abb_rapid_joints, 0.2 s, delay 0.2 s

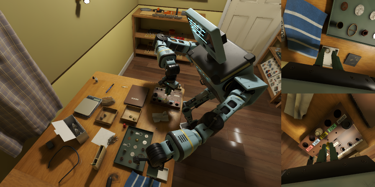R joints 143 13 -98 107 104 -82 62, 431 8 85, 1 1 -100, 49 -87 0, 11. L joints 126 30 -83 22 83 -93 -40, 691 466 40, 0 0 -100, -52 -85 0, 24. Torso joints 260. Base. Camera 806 665 843, -17 -67 -72, -97 25 0
T_ROB_R: MoveAbsJ [142.7,13.2,-97.5,106.6,104.0,-81.7,62.3], vmax, fine, tool0;
T_ROB_R: g_MoveTo 10.9;
T_ROB_L: MoveAbsJ [125.8,29.9,-83.1,21.7,83.5,-92.6,-39.7], vmax, fine, tool0;
T_ROB_L: g_MoveTo 23.7;
Set_torso [259.8];
Set_base [0.0,0.0,0.0];

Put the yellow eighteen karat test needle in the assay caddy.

T_ROB_R: MoveAbsJ [142.5,13.1,-97.6,106.3,103.9,-81.7,62.1], vmax, fine, tool0;
T_ROB_R: g_MoveTo 8.1;
T_ROB_L: MoveAbsJ [125.8,30.0,-83.1,22.0,83.4,-92.5,-39.5], vmax, fine, tool0;
Set_base [-0.1,-0.1,0.0];
